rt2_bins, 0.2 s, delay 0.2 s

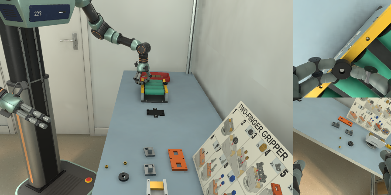R 387 -327 1003, 71 42 -56, 68 -60 41, 126, tips 0 -75 146, 12 74 147, -12 74 147. L 358 474 872, 1 0 -100, 43 90 0, 19, tips 0 20 129, 12 -17 130, -12 -15 130. Base. Camera 989 -798 1406, -39 83 -41, 90 44 3

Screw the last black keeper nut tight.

0 128 128 128 128 128 128 0 128 128 128 128 128 128 128 128 128 128 128 134 128 128 128 201 128 131 128 128 125 128 128 125 128 128 128 128
